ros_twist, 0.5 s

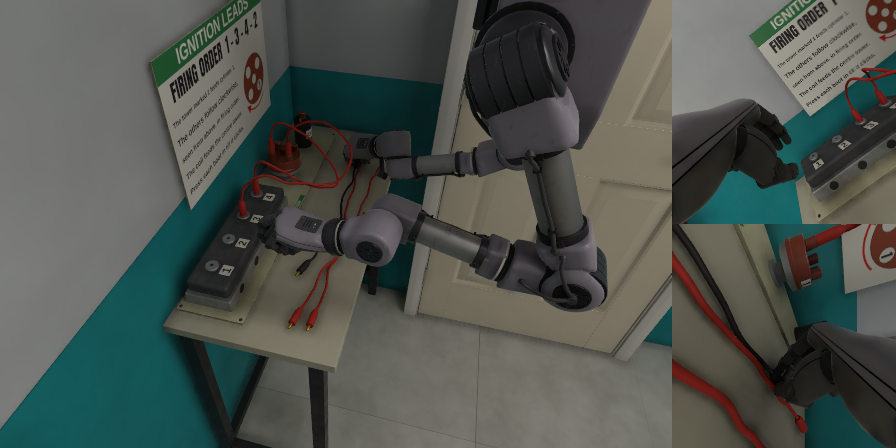R 425 -308 818, 19 -55 -81, 98 11 16, 8, tips 11 33 124, 21 57 126, 5 55 126, -11 40 60, -27 38 55. L 380 271 1016, 58 0 -82, -82 0 -58, 28, tips 15 -25 124, 22 -68 125, 5 -68 125, -11 -40 66, -27 -38 59. Base. Camera 43 814 1647, 27 -68 -68, -93 -38 1

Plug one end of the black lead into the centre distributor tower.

right_twist: {linear: {x: 0.002, y: 0.001, z: 0.029}, angular: {x: 0.03, y: 0.00, z: 0.00}}
right_gripper: {position: 0.000}
right_thumb: {thumb_x: 0.000, thumb_y: 0.000, thumb_z: 0.000}
right_index: {index_x: 0.000, index_y: -0.002, index_z: 0.001}
right_middle: {middle_x: 0.000, middle_y: -0.003, middle_z: -0.001}
right_ring: {ring_x: 0.000, ring_y: 0.002, ring_z: -0.007}
right_little: {little_x: 0.000, little_y: 0.002, little_z: -0.005}
left_twist: {linear: {x: 0.000, y: 0.000, z: 0.000}, angular: {x: 0.00, y: 0.00, z: 0.00}}
left_gripper: {position: 0.028}
left_thumb: {thumb_x: 0.000, thumb_y: 0.000, thumb_z: 0.000}
left_index: {index_x: 0.000, index_y: 0.000, index_z: 0.000}
left_middle: {middle_x: 0.000, middle_y: 0.000, middle_z: 0.000}
left_ring: {ring_x: 0.000, ring_y: 0.000, ring_z: 0.000}
left_little: {little_x: 0.000, little_y: 0.000, little_z: 0.000}
cmd_vel: {linear: {x: 0.000, y: 0.000}, angular: {z: 0.000}}
